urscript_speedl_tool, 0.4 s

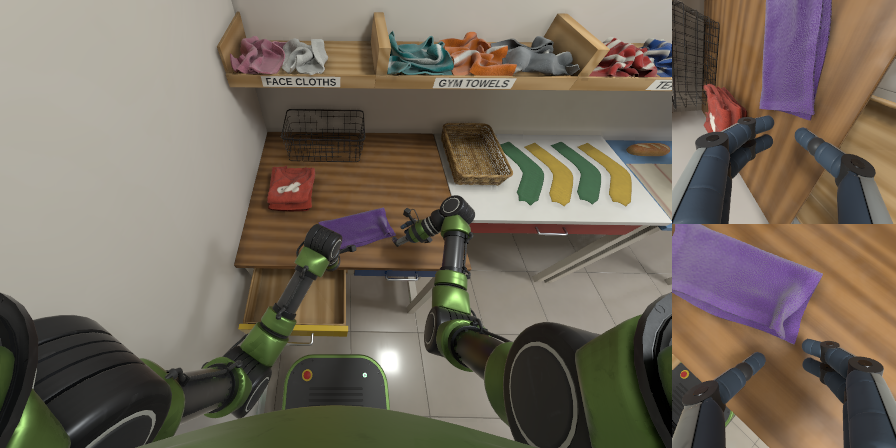R 235 804 471, -29 87 40, 72 -8 69, 40, tips 0 -29 145, 12 28 147, -12 28 147. L -28 772 408, -5 73 68, 19 68 -71, 23, tips 0 21 145, 12 -19 146, -12 -19 146. Base. Head 0 57. Camera 1639, 0 84 54, 100 0 0

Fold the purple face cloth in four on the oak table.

speedl(in_tool([0.007, -0.008, 0.003, -0.20, 0.08, -0.57]), a=5) # right
rq_move(174) # right
set_thumb([0.000, 0.000, 0.000]) # right
set_index([0.000, 0.000, 0.000]) # right
set_middle([0.000, 0.000, 0.000]) # right
speedl(in_tool([0.000, 0.000, 0.000, 0.00, 0.00, 0.00]), a=5) # left
rq_move(210) # left
set_thumb([0.000, 0.000, 0.000]) # left
set_index([0.000, 0.000, 0.000]) # left
set_middle([0.000, 0.000, 0.000]) # left
set_base([0.000, 0.000, 0.000])
set_head([0.00, 0.00])
